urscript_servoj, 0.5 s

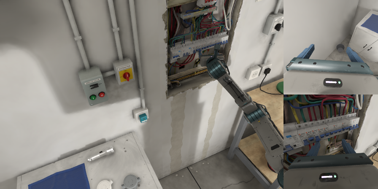R joints 47 69 98 0 -93 40, 499 -785 474, 33 -93 -19, -94 -33 1, 74. L joints 21 115 81 -68 64 -19, 504 704 522, 76 12 -64, -6 -97 -25, 110. Torso joints 731. Camera 414 234 1103, 33 -65 -68, -92 -38 -9
servoj([0.8178, 1.2015, 1.7181, 0.0052, -1.6306, 0.6999]) # right
rq_move(84) # right
servoj([0.3676, 2.0069, 1.4120, -1.1912, 1.1255, -0.3385]) # left
rq_move(0) # left
set_torso([0.731])

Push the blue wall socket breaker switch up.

servoj([0.8805, 1.1786, 1.7301, -0.0182, -1.6577, 0.6453]) # right
rq_move(83) # right
servoj([0.3681, 2.0053, 1.4128, -1.1933, 1.1254, -0.3377]) # left
